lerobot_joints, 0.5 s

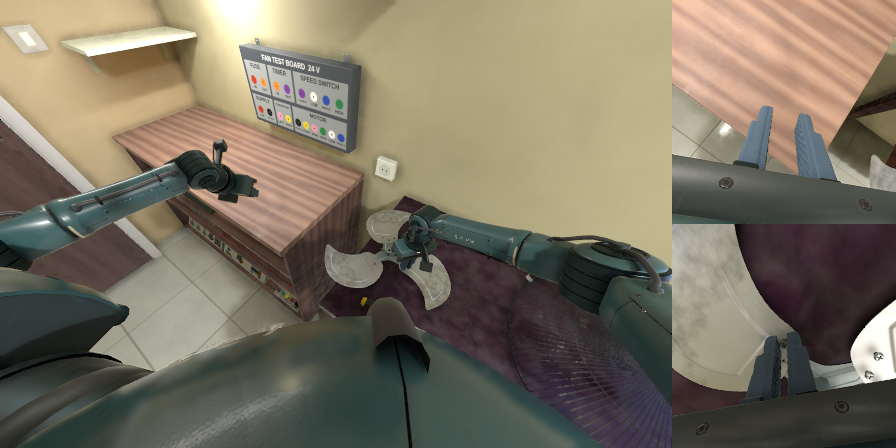R joints 65 19 -99 62 -104 64 -158, 515 -125 776, 0 0 -100, -44 90 0, 8. L joints 44 65 -54 102 48 -55 -140, 552 362 960, 61 0 -79, 0 -100 0, 23. Torso joints 470. Base. Head 11 49. Camera 106 15 1395, 65 13 -75, 20 -98 0
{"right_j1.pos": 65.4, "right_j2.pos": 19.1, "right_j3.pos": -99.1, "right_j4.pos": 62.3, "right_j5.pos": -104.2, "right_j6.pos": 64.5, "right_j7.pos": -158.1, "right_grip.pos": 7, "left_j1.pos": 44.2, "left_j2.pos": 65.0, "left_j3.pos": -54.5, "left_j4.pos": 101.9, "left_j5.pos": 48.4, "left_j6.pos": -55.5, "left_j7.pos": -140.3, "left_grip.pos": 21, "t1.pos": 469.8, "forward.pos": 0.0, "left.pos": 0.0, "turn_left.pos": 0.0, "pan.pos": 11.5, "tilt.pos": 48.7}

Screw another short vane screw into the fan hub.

{"right_j1.pos": 65.0, "right_j2.pos": 18.8, "right_j3.pos": -99.2, "right_j4.pos": 61.4, "right_j5.pos": -104.2, "right_j6.pos": 64.1, "right_j7.pos": -158.5, "right_grip.pos": 5, "left_j1.pos": 44.2, "left_j2.pos": 65.0, "left_j3.pos": -54.5, "left_j4.pos": 101.9, "left_j5.pos": 48.3, "left_j6.pos": -55.5, "left_j7.pos": -140.3, "left_grip.pos": 21, "t1.pos": 469.8, "forward.pos": 0.0, "left.pos": -0.1, "turn_left.pos": 0.0, "pan.pos": 11.5, "tilt.pos": 48.5}
